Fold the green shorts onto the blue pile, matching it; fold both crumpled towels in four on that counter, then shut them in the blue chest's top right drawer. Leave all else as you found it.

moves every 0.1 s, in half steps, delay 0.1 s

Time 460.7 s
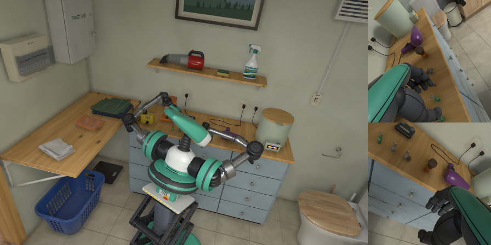C532 R568757594500600500542500591043t514518624i521576626m504576625r487577622l472579609e630715529 L519753665500600500401500512044t515482625i521424625m504424625r488423621l472422609e434739623

B488487467
B491490475
B494493483
B497496491
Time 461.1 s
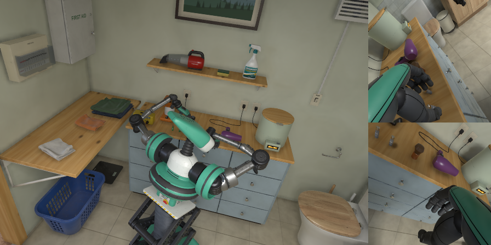C532 R574757585500600500548500588043t514518624i521576626m504576625r487577622l472579609e632715514 L529753659500600500402500518044t515482625i521424625m504424625r488423621l472422609e444739623

hold
hold
hold
hold
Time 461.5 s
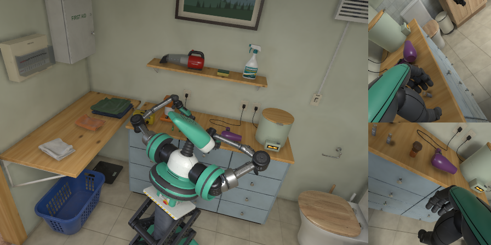C532 R574757585500600500548500588043t514518624i521576626m504576625r487577622l472579609e632715513 L530754659500600500402500519044t515482625i521424625m504424625r488423621l472422609e445739623

hold
hold
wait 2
B501494503
B504484508
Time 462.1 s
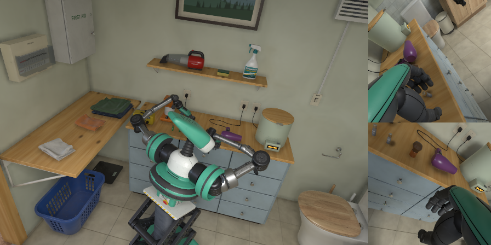C532 R574757585500600500548500588043t514518624i521576626m504576625r487577622l472579609e633715512 L530753659500600500402500519044t515482625i521424625m504424625r488423621l472422609e445739622

B506472514
B508462519
B511453524
B513446528
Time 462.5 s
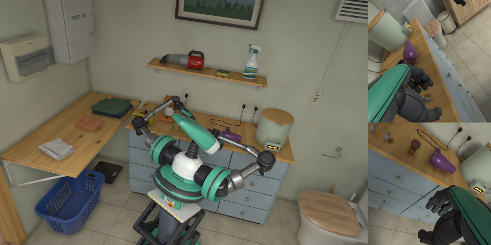C532 R583757580500600500544500590043t514518624i521576626m504576625r487577622l472579609e647715511 L535753652500600500401500514044t515482625i521424625m504424625r488423621l472422609e453739610

B514441531
B515438532
B515437533
B515439532
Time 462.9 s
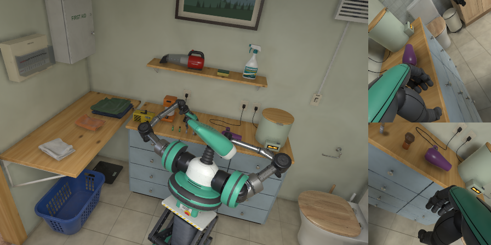C532 R600757574500600500535500594043t514518624i521576626m504576625r487577622l472579609e670715511 L545753641500600500400500505044t515482625i521424625m504424625r488423621l472422609e468739591

B514442530
B512448527
B510456523
B508466517
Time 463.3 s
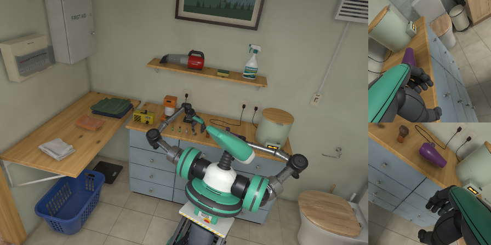C532 R616757569500600500527500596043t514518624i521576626m504576625r487577622l472579609e690715513 L556753632500600500400500496044t515482625i521424625m504424625r488423621l472422609e482739576

B506476512
B503487506
hold
hold
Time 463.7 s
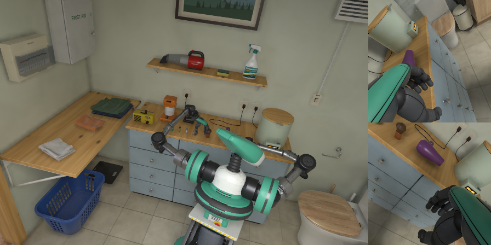C532 R622757568500600500524500597043t514518624i521576626m504576625r487577622l472579609e696715514 L561753629500600500400500493044t515482625i521424625m504424625r488423621l472422609e487739572

hold
hold
hold
hold
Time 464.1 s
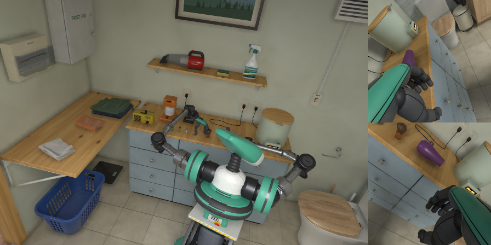C532 R622757568500600500524500597043t514518624i521576626m504576625r487577622l472579609e696715514 L560753629500600500400500493044t515482625i521424625m504424625r488423621l472422609e487739572

hold
R502502502
R519514512506494492500t501499500i500501500
R535528521513490487500m500501500r500501500l500501500
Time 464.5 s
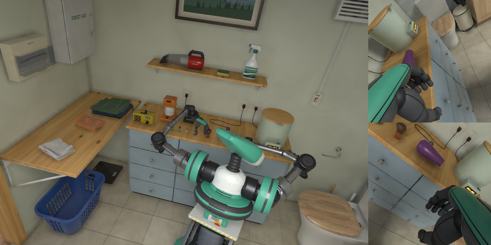C532 R622758569501600501523499597043t514518624i521576626m504576625r487577622l472579609e697716513 L560753629500600500400500493044t515482625i521424625m504424625r488423621l472422609e487739572

R545536525517488486500
R545536525519488483500t500499500i500501500
R543534525519488483500
R540534524517488484500t500499500r500501500
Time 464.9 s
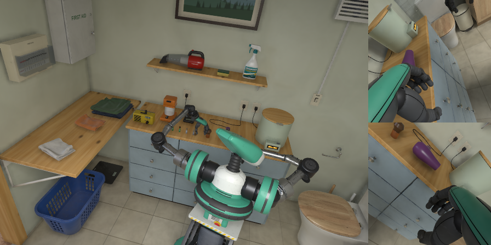C532 R633766576513598516512483598046t515517624i521577626m504577625r487578622l472580609e703722508 L560753629500600500400500493044t515482625i521424625m504424625r488423621l472422609e487739572

R540536524517488484500
R540536522517488484500t500499500i500501500m500501500l500501500e520522473
R539534520517488484500e520522471
R539534520517488484500t500499500r500501500e520528471
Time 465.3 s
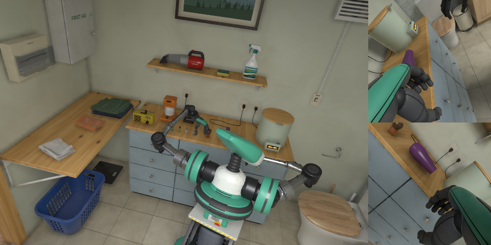C532 R643774581523593529500470595047t515516624i521578626m504578625r487578622l472580609e707727502 L560753629500600500400500493044t515482625i521424625m504424625r488423621l472422609e487739572

R537536518517486484500e516528472
R535536517519486485500t500499500m500501500l500501500
R535534517519488485500
R534534515517488484500t500499500i500501500r500501500
